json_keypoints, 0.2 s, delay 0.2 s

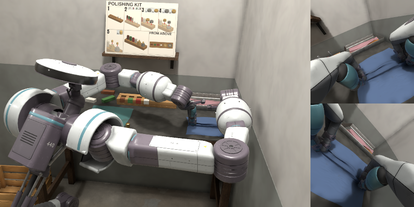R 779 -511 823, 11 -18 -98, 93 37 4, 0, tips 22 52 154, 30 70 156, 5 63 156. L 718 -337 822, 14 -16 -98, -92 -38 -7, 0, tips 19 -52 152, 30 -61 154, 6 -70 154. Base. Camera -586 -866 1582, 78 46 -43, 52 -85 3
{"right": {"points": [765.6, -489.3, 940.8, 769.7, -514.4, 823.1, 788.2, -507.0, 823.8], "thumb": [22.3, 51.7, 154.3], "index": [29.8, 69.9, 156.3], "middle": [5.0, 63.1, 155.9]}, "left": {"points": [700.9, -317.7, 939.6, 708.3, -340.6, 821.6, 726.8, -333.1, 823.0], "thumb": [18.5, -51.7, 152.2], "index": [29.7, -61.0, 154.4], "middle": [5.7, -69.8, 153.9]}, "base": [0.0, 0.0, 0.000]}

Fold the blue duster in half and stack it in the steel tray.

{"right": {"points": [762.4, -491.6, 937.9, 765.6, -517.2, 820.2, 784.2, -509.8, 820.8], "thumb": [24.3, 76.8, 144.5], "index": [28.9, 50.3, 148.5], "middle": [6.4, 52.9, 150.8]}, "left": {"points": [700.5, -318.7, 937.8, 707.6, -341.6, 819.8, 726.1, -334.0, 821.1], "thumb": [23.7, -70.0, 145.1], "index": [28.4, -47.2, 148.2], "middle": [6.1, -64.3, 151.6]}}
